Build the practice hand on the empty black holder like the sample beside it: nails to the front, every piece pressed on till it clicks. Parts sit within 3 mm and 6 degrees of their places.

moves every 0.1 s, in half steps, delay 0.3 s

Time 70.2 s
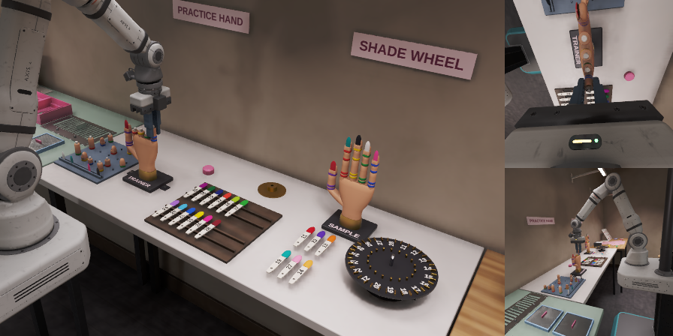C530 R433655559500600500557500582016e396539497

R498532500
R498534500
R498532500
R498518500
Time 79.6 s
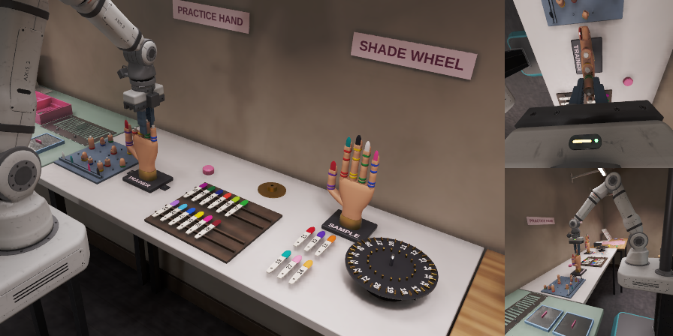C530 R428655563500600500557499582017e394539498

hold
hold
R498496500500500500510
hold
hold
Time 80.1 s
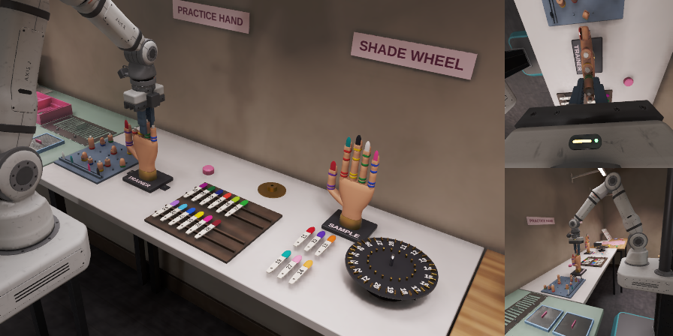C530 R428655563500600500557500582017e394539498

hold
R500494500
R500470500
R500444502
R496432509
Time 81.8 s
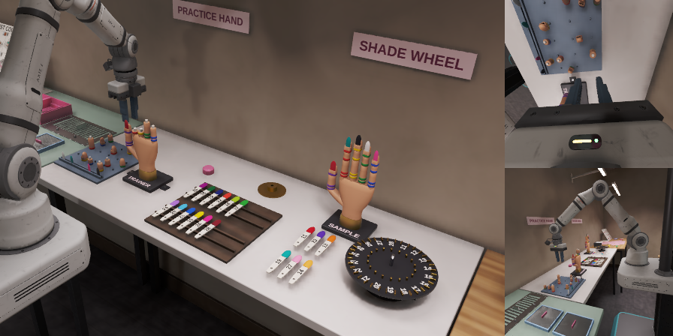C530 R406667600500600499557501582027e390556528

R500512500
hold
hold
hold
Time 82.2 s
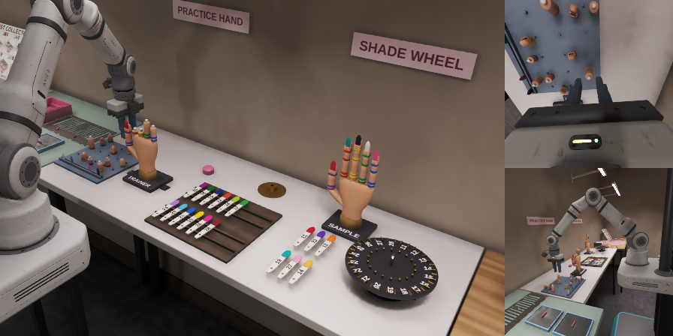C530 R403679604500600500557500582027e390561534

hold
R500500500
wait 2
R500524500
R500546500
R500558502
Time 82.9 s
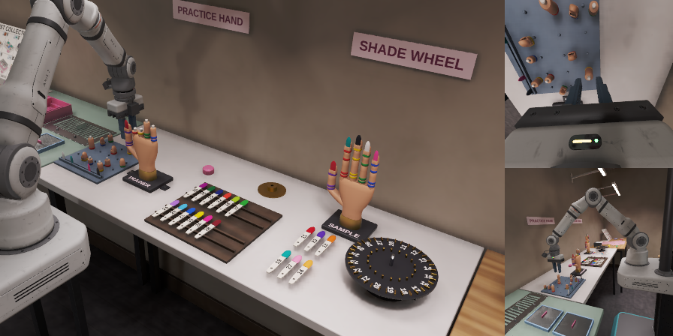C530 R403679604500600500557500582027e390561534

R500552502
R498536500
R500520500500500500473
R500508498
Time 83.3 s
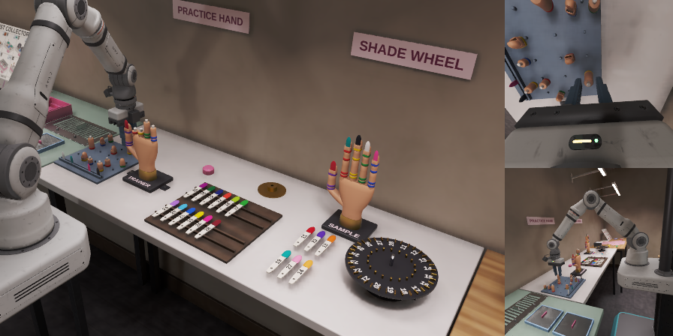C530 R403689604500600500557500582027e391566539

hold
hold
R500496500
R500474500
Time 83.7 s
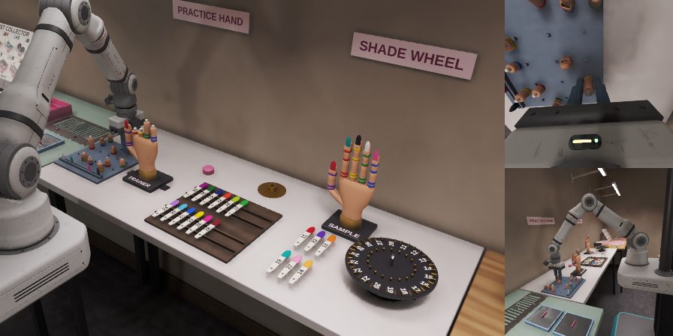C530 R403693604500600500557500582018e391568540

R500444500
R500414498
R501396494
R512390476500500500500
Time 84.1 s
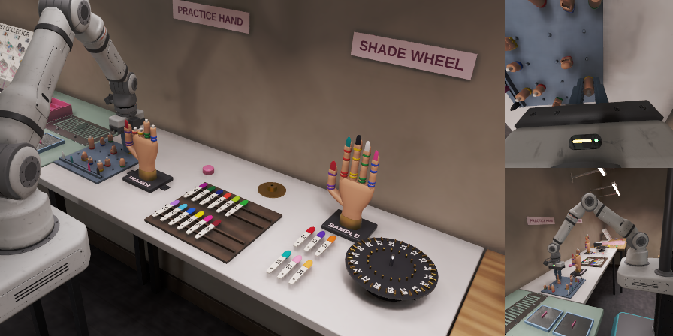C530 R403689604500600500557500582018e391565537

R523396454
R534408434
R539420421
R543430413
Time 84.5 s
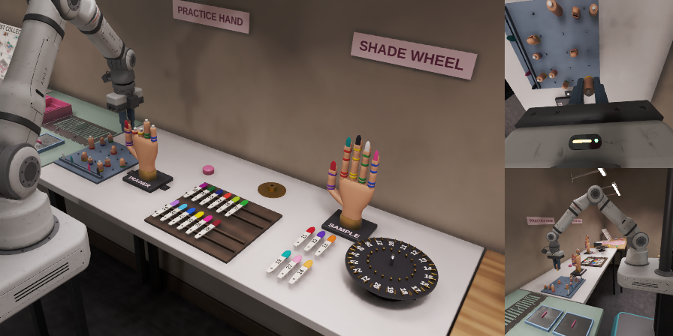C530 R405667601500600500557500582018e390552524

R545436410
R545446410
R543456413
R534474434
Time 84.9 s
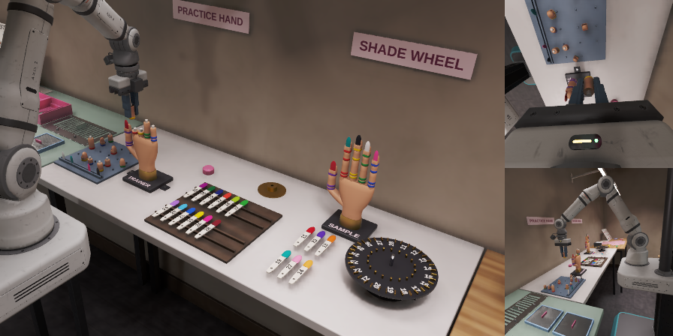C530 R414650584500600501557500582018e390541506

R522488458
R511498480
hold
hold
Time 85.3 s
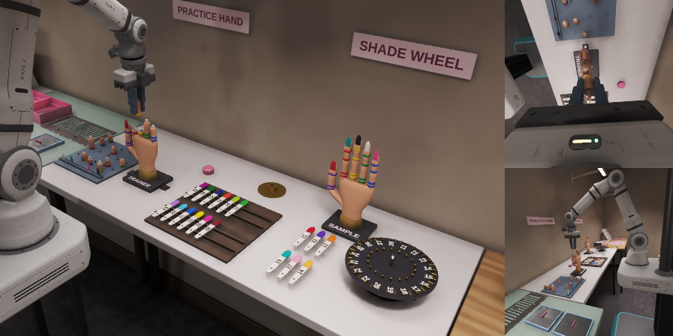C530 R422642568500600501557500582018e390537494

hold
hold
R500498500
hold
hold
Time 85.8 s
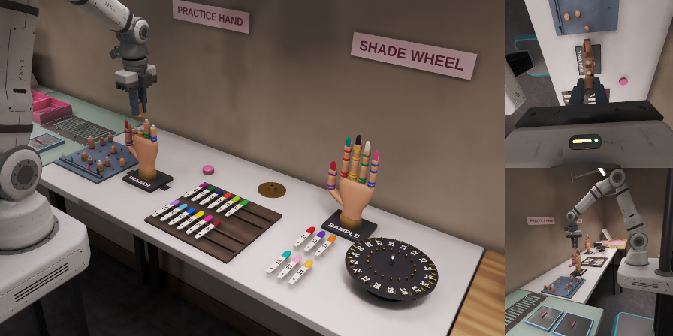C530 R423642566500600500557500582018e390536493

hold
R500522500
R500542500
R500544500
R500534500
R500526500
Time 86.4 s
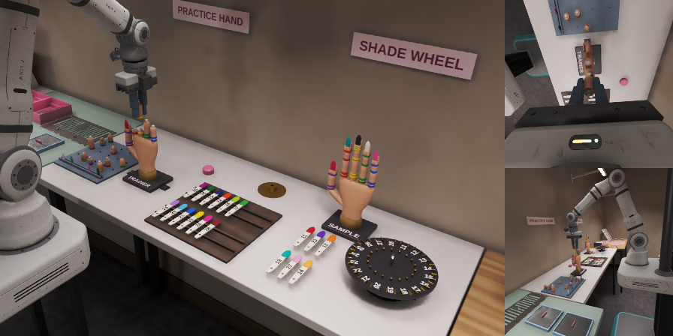C530 R423647566500600500557500582018e391537495

R500522500
R500514500
R500512500
R500504500
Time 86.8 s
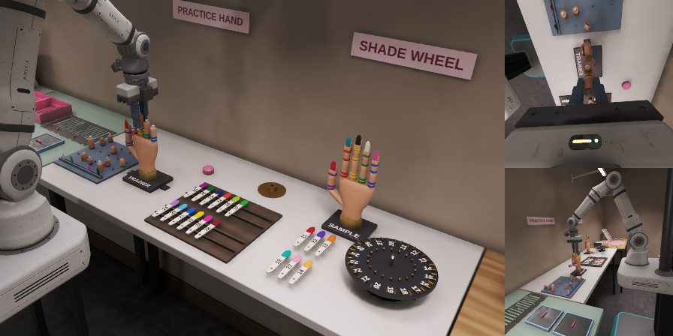C530 R423652566500600500557500582018e392538498

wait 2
R498512500
R498520500
R500526500
R498532500
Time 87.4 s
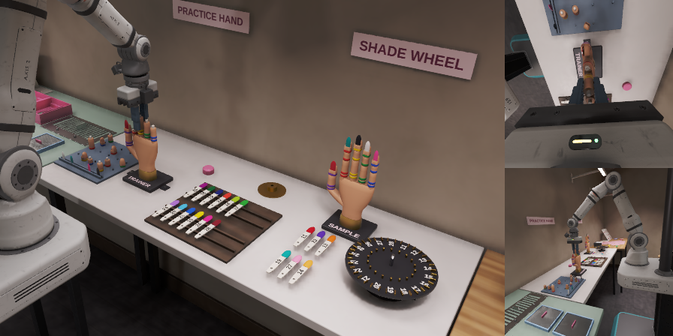C530 R423654566500600500557500582018e392539499

R498534500
R500532500
R498520500
R498508500
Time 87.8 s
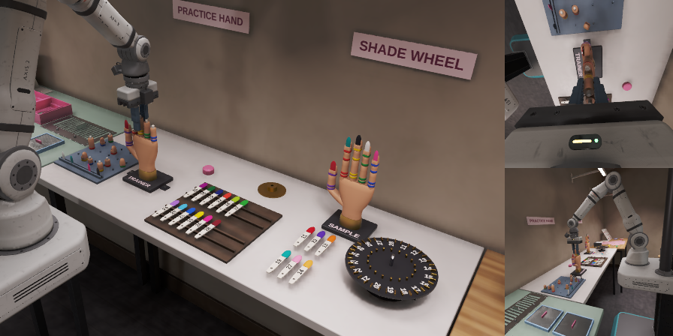C530 R423654566500600500557500582018e393539499

R498502500
R498498500
R498496500
hold
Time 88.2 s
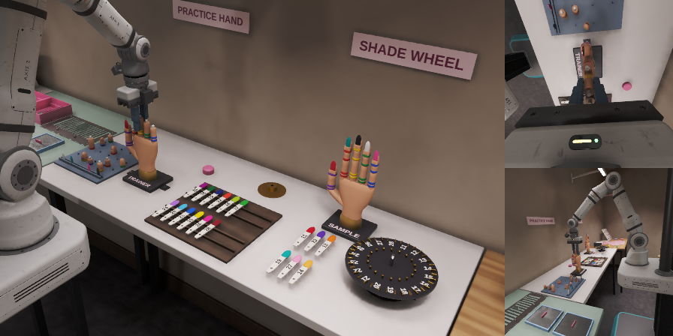C530 R423654566500600500557500582018e392539499

hold
R498496500500500500510
R498496500500500500509
hold
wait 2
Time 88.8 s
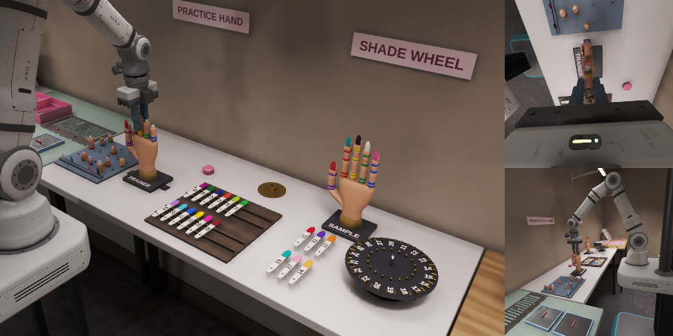C530 R423654566500600500557500582020e392539499

hold
R500486500
R500462500
R498440501
R493424504
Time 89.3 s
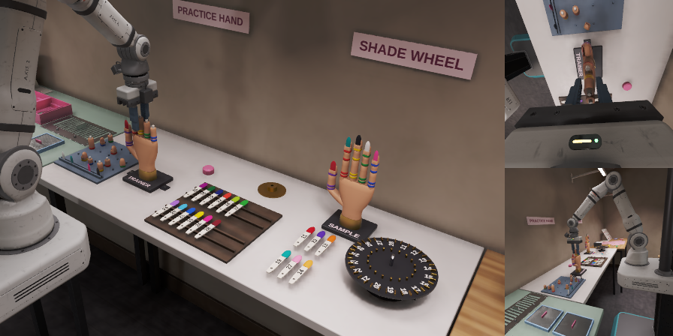C530 R423653566500600500557500582027e392538498

R477440521
R451480542
R430520562
R420544570
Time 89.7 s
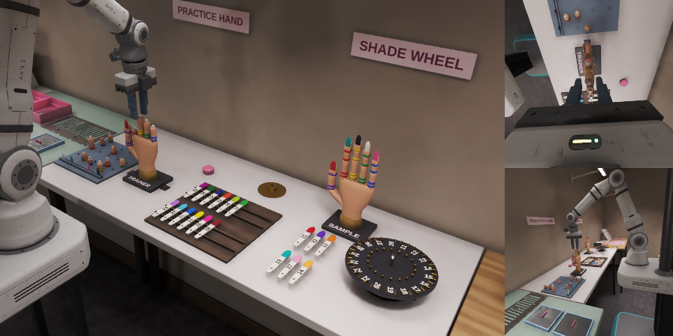C530 R421640567500600500557500582027e388536493

R418558569
R418564569
R421568568
R423570566
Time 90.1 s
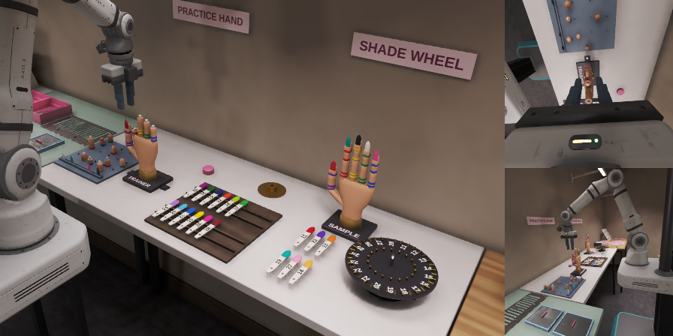C530 R406645580500600500557500582027e386540504

R423572566
R424576564
R426576563
R431574560
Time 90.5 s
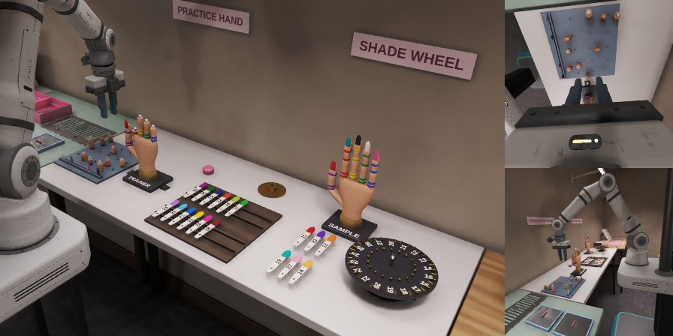C530 R389659594500600499557500582027e381549521

R444564549
R461548534
R479526518
R492510506
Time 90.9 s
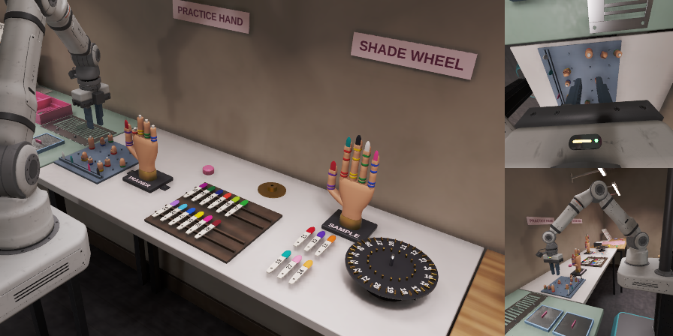C530 R374675607500600499557500582027e375561535

R498502501
hold
hold
hold
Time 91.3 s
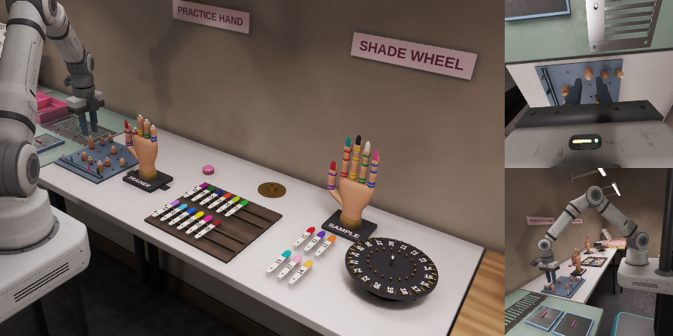C530 R370680611500600500557500582027e373564538

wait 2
R500520500
R500542500
R500554500
R500548500
R500534500
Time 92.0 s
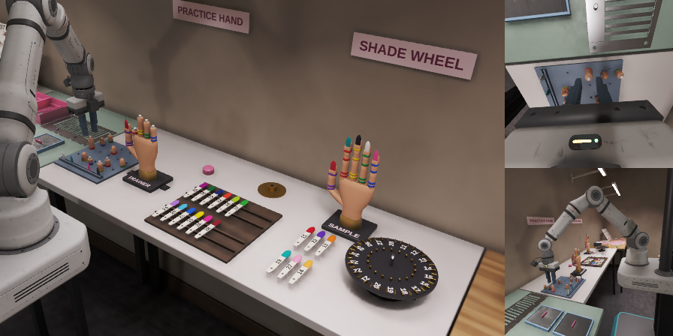C530 R370683611500600500557500582027e373566540

R500518500502500500473
R500508500
R500502500500500500500
hold
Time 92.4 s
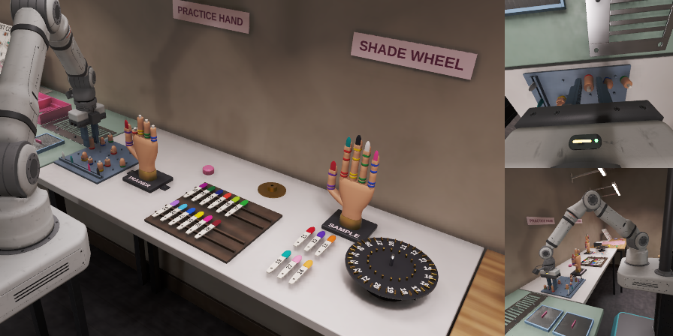C530 R370692611500600500557500582027e373570543

hold
hold
R500494500
R500476500
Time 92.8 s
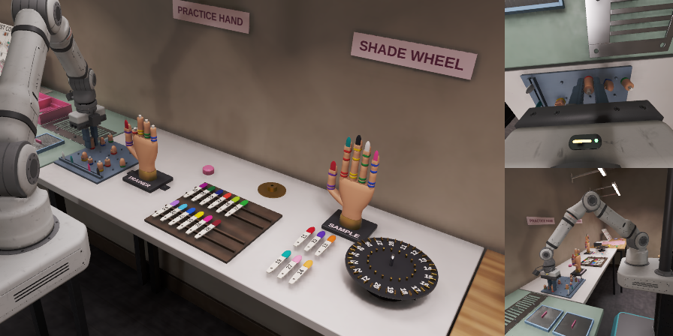C530 R370693611500600500557500582017e373570543

R501452496
R511424488
R523404479
R543402463
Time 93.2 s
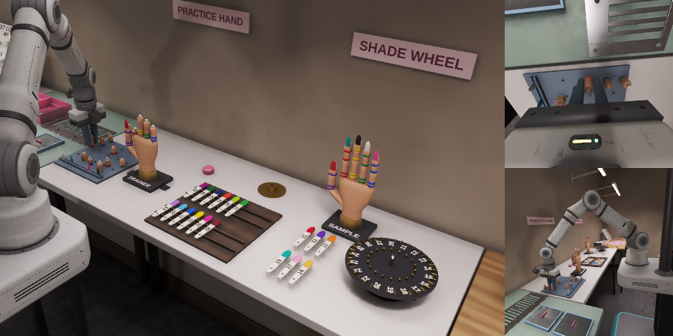C530 R370688611500600500557500582017e373567541

R559412448
R570422438
R574428435
R579434432
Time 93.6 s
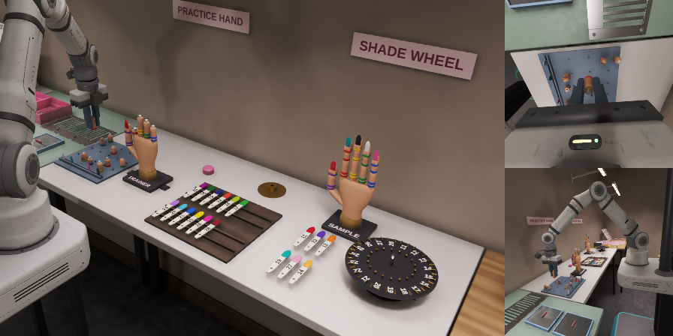C530 R378668603500600501557500582017e378554528

R582438431
R582442429
R583446427
R582456429
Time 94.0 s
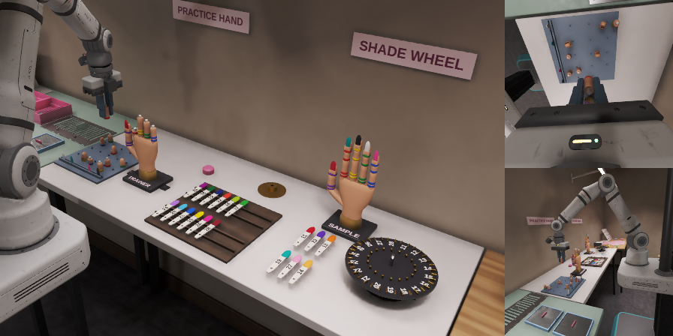C530 R395653589500600501557500582017e384544512

R577466432
R559484450
R538498468
R520504486
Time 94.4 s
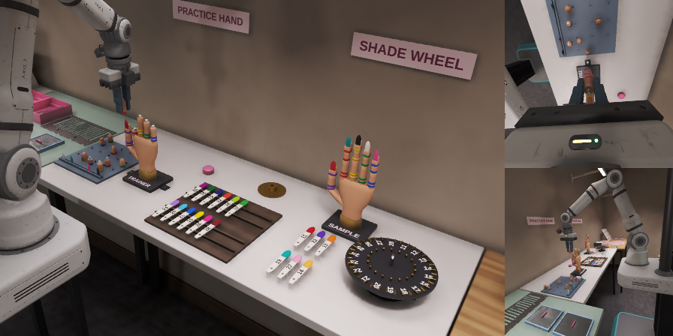C530 R412644574499600501557500582017e388538498

hold
hold
hold
R500500500
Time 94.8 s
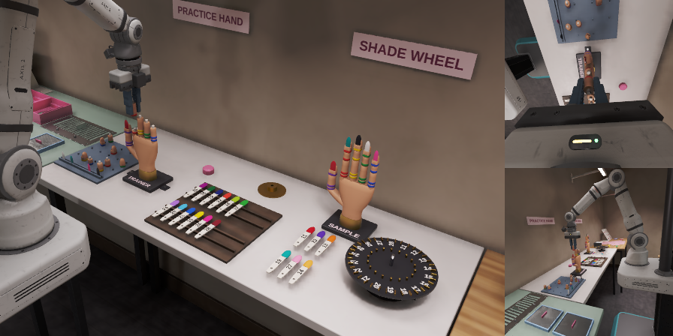C530 R418643570500600500557500582017e389537495

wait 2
R500522500
R500542500
R500544500
R500534500
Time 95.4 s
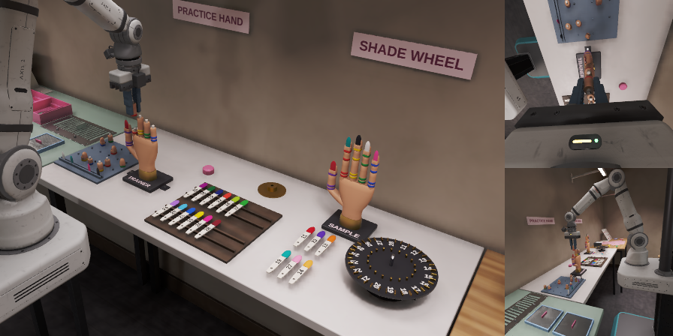C530 R418645570500600500557500582017e389537496

R499526498
R500522500
R500514500
R500512500
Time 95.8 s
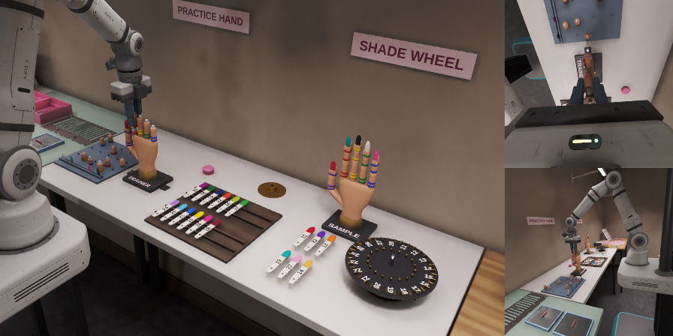C530 R418653570500600500557500582017e391539500

hold
hold
R498512500
R498520500
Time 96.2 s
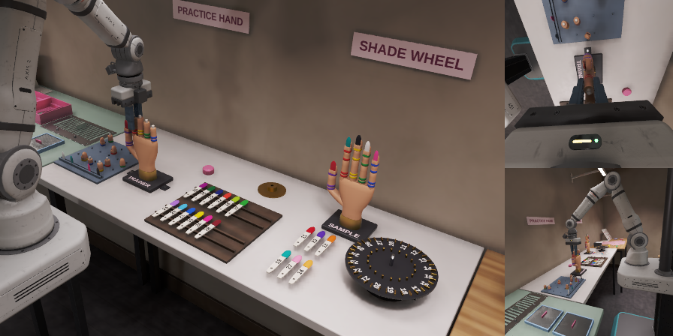C530 R418655570500600500557500582017e391539501

R500526500
R498532500
hold
hold
R498520500
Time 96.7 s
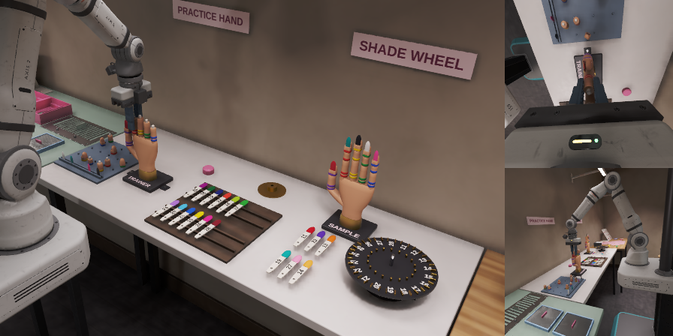C530 R418655570500600501557499582017e391540502

R498508500
R498500500
R498496500
hold
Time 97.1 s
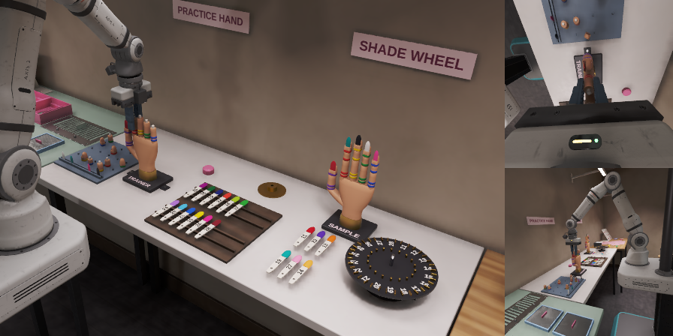C530 R418655570500600500557500582017e391540501

hold
R498494500500500500510
hold
hold
hold
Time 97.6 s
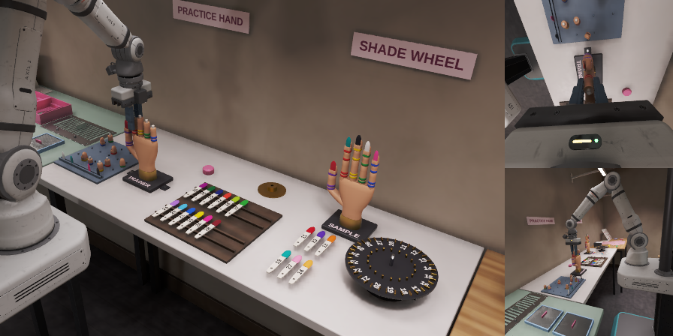C530 R418655570500600500557500582017e391539501

R500500500
hold
R500486500
R500458500
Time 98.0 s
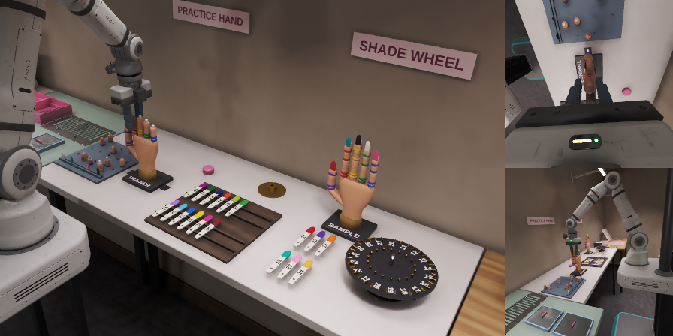C530 R418655570500600500557500582027e391539501

R493432503
R480420506
R458448515
R431506525
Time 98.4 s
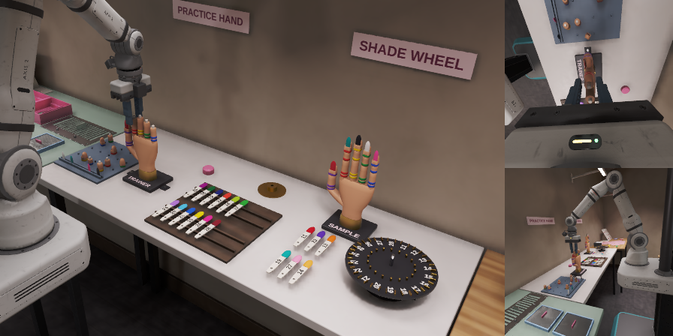C530 R417647570500600500557500582027e389538497

R413562531
R410592533
R415604530
R420610527
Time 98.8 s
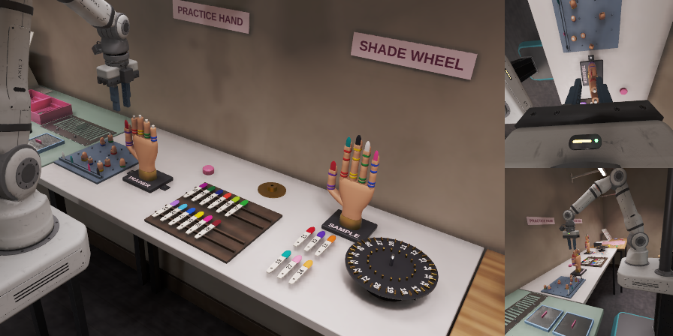C530 R404646574500600500557500582027e385537498

R424612526
R429610525
R442596520
R460572513
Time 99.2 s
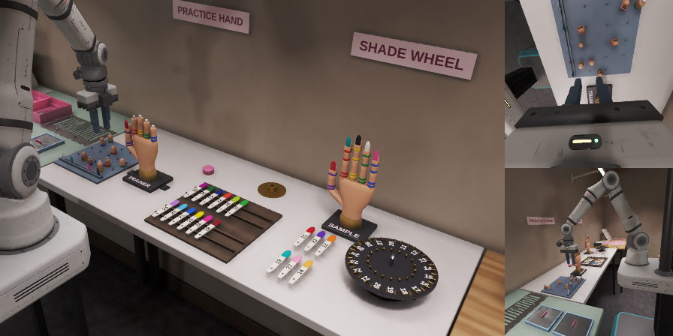C530 R386669580500600500557500582027e381545514

R478544507
R489518504
R498504501
hold
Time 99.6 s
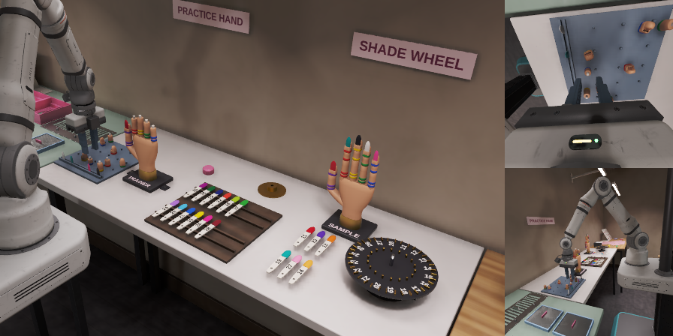C530 R377685583500600500557500582027e377553526

hold
hold
hold
hold
R500522500
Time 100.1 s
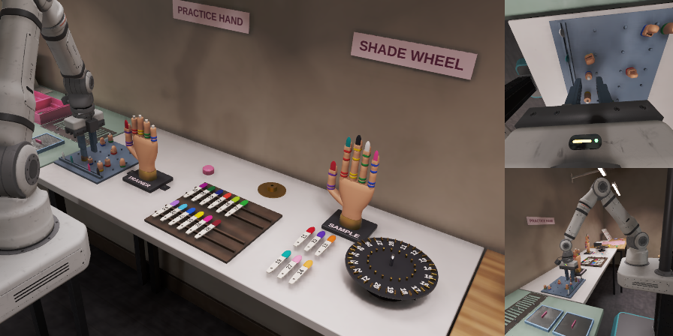C530 R377685583500600500557500582027e377553526

R500542500
R500538500
R500520500500500500473
hold
R500502500
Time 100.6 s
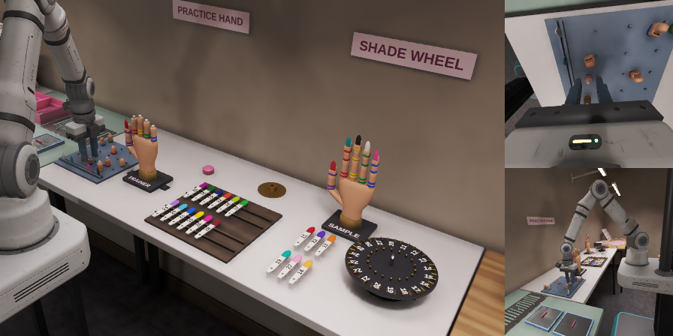C530 R377692584500600500557500582027e377556530

hold
hold
hold
R500496500
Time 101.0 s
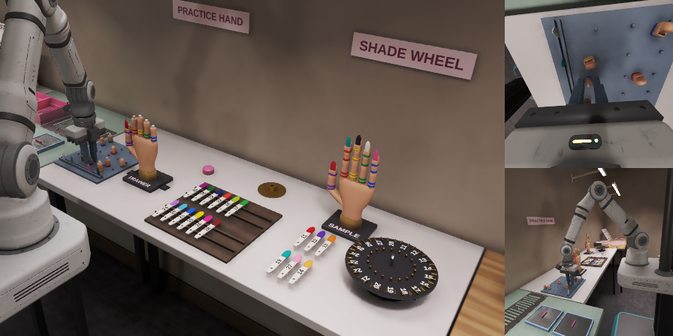C530 R377692583500600500557500582014e377557531

R500476500
R502450499
R512416493
R525392487
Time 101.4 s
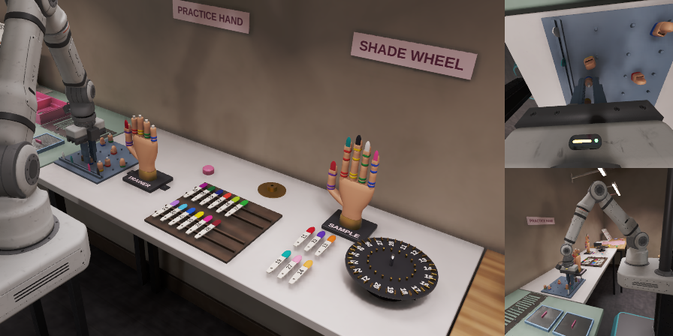C530 R377691584500600500557500582014e377556530

R544386479
R562390473
R575398468
R582406464
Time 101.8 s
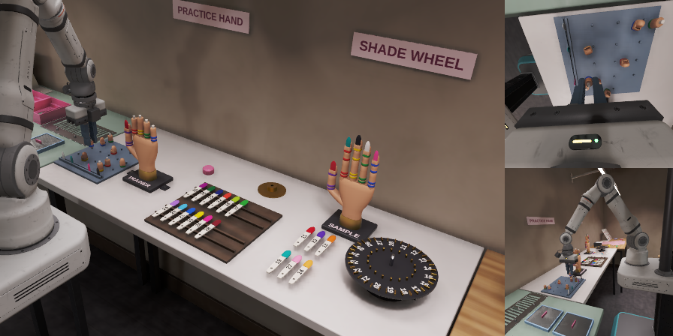C530 R382670581500600500557500582014e379545515

R587414461
R594420458
R601426455
R605434454
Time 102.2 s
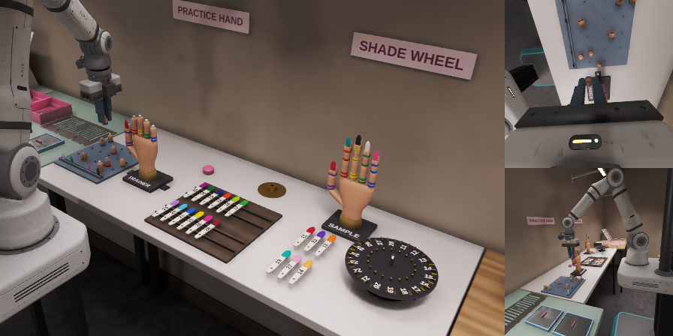C530 R399649574499600500557500582014e384538498

R607450455
R603466456499500498500
R579494467
R548518480
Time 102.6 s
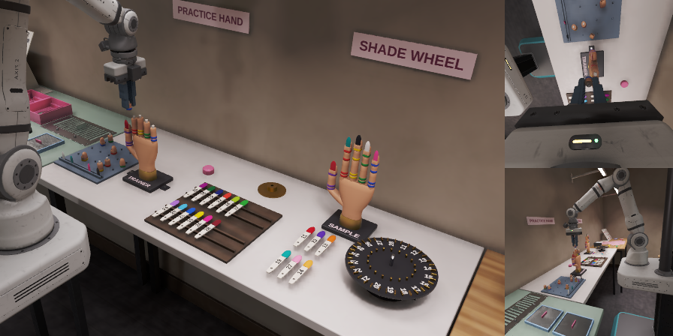C530 R421635564499600501557500582014e387535488

R522522493
R507510497
hold
hold
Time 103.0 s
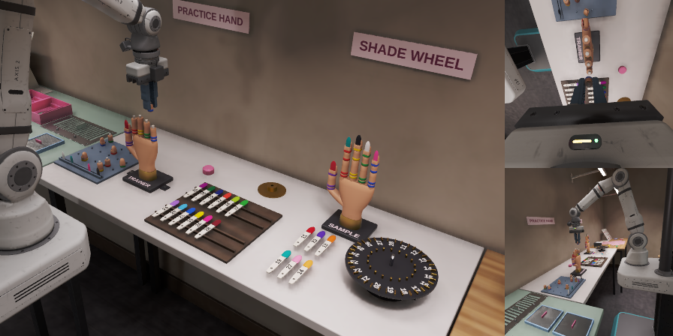C530 R433636559500600500557500582014e391535488

hold
hold
hold
R500520500
R501540502
